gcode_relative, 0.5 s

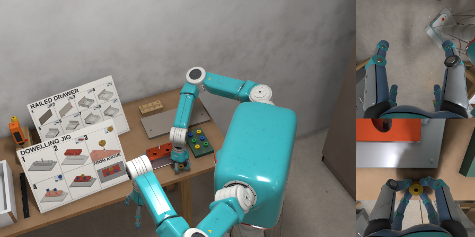R 354 -76 18, 0 0 -100, -100 9 0, 25, tips 0 -19 124, 20 0 124, 0 20 124, -18 0 124. L 310 371 347, 0 0 -100, 0 -100 0, 126, tips 0 73 123, 73 0 123, 0 -73 123, -73 0 123. Base. Camera -104 1069 1560, 26 -66 -70, -94 -32 -5

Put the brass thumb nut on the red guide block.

T1 G91 G1 X-0.2 Y-0.5 Z10.1 A0.0 B0.0 C0.2 S7.4
T1 M100 (thumb) 0.0 8.8 -4.4
T1 M100 (index) -11.9 0.0 -4.9
T1 M100 (middle) 0.0 -12.9 -5.8
T1 M100 (ring) 9.5 0.0 -5.7
